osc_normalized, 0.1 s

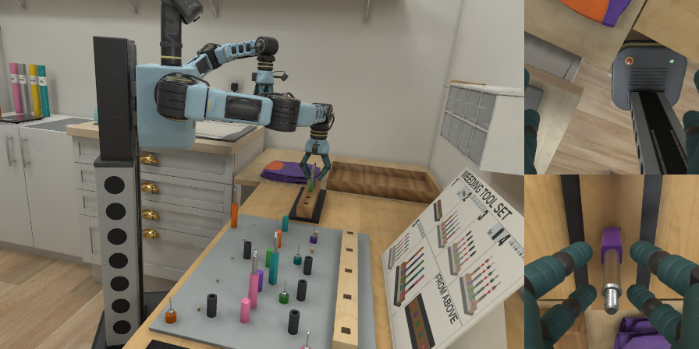R 548 -4 89, 0 0 -100, -90 43 0, 26, tips 19 -21 131, 19 21 131, -19 20 131, -19 -20 131. L 393 225 299, 0 0 -100, 0 -100 0, 112, tips 19 66 131, 19 -66 131, -19 -66 131, -19 66 131. Base. Camera 84 -1197 466, 21 93 -29, 98 -20 6

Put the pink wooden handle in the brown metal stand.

[-0.025, -0.044, 0.127, -0.002, 0.002, -0.028, 0.54, 0.000, 0.000, 0.000, 0.000, 0.000, 0.000, 0.000, 0.000, 0.000, 0.000, 0.000, 0.000, 0.000, 0.000, 0.000, 0.000, 0.000, 0.000, -1.00, 0.000, 0.000, 0.000, 0.000, 0.000, 0.000, 0.000, 0.000, 0.000, 0.000, 0.000, 0.000, 0.000, 0.000, 0.000]
